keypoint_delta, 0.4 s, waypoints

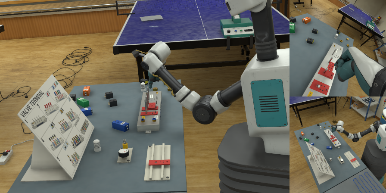R -28 657 1811, -22 98 2, 6 0 100, 0, tips 22 46 81, 17 49 125, 6 44 76, -10 40 68, -23 38 63. Base. Camera 795, -3 36 93, 100 9 0

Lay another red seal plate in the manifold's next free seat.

R499528494t499498499i500500500m500500498r500500498l500501497 B500500500
